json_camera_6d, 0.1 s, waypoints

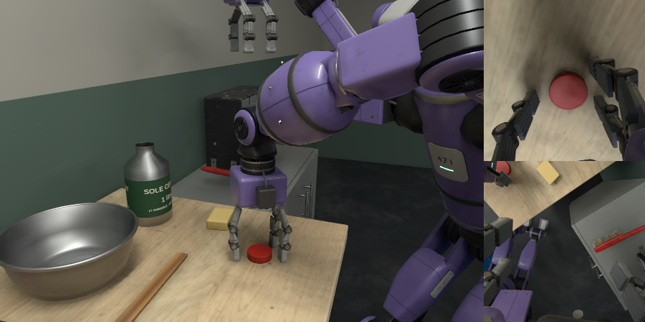R 10 -256 857, 0 95 31, -40 -29 87, 128. L 30 172 721, 1 95 32, 97 -8 23, 72. Camera 411, -1 -95 -31
{"right": {"position": [0.010, -0.256, 0.857], "rotation": [-0.915, 0.130, -0.382, -0.404, -0.286, 0.869], "gripper": 0.128}, "left": {"position": [0.030, 0.172, 0.721], "rotation": [-0.242, -0.305, 0.921, 0.970, -0.082, 0.227], "gripper": 0.072}}

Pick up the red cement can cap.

{"right": {"position": [0.010, -0.256, 0.857], "rotation": [-0.915, 0.130, -0.382, -0.404, -0.286, 0.869], "gripper": 0.128}, "left": {"position": [0.031, 0.172, 0.720], "rotation": [-0.238, -0.307, 0.922, 0.971, -0.081, 0.224], "gripper": 0.032}}
